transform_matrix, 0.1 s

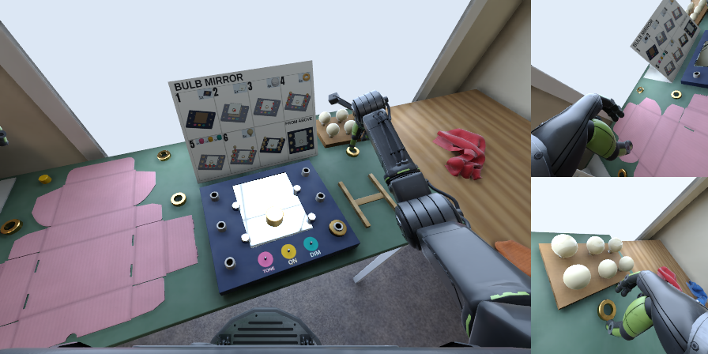R 664 -310 53, -1 0 -100, 75 -66 -1, 54, tips 15 13 124, 24 81 125, 7 81 125, -10 40 66, -21 39 60. L 365 482 310, 0 -1 -100, -98 20 0, 45, tips 15 -17 125, 23 -76 126, 6 -77 126, -10 -40 66, -22 -39 59. Base. Head 0 52. Camera 98 2 577, 62 0 -79, 0 -100 0
right matrix: 0.658 0.753 -0.010 0.664 0.753 -0.658 0.001 -0.310 -0.005 -0.008 -1.000 0.053; gripper: 0.054; thumb: 0.015 0.013 0.124; index: 0.024 0.081 0.125; middle: 0.007 0.081 0.125; ring: -0.010 0.040 0.066; little: -0.021 0.039 0.060
left matrix: -0.200 -0.980 0.003 0.365 -0.980 0.200 -0.008 0.482 0.007 -0.005 -1.000 0.310; gripper: 0.045; thumb: 0.015 -0.017 0.125; index: 0.023 -0.076 0.126; middle: 0.006 -0.077 0.126; ring: -0.010 -0.040 0.066; little: -0.022 -0.039 0.059
base: 0.000 0.000 0.000
head: 0.000 0.902

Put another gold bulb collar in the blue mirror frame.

right matrix: 0.663 0.748 -0.010 0.665 0.748 -0.663 -0.004 -0.310 -0.010 -0.005 -1.000 0.045; gripper: 0.053; middle: 0.007 0.082 0.125
left matrix: -0.202 -0.979 0.004 0.364 -0.979 0.202 -0.007 0.482 0.006 -0.005 -1.000 0.310; thumb: 0.016 -0.017 0.125; middle: 0.006 -0.076 0.126; little: -0.021 -0.039 0.058
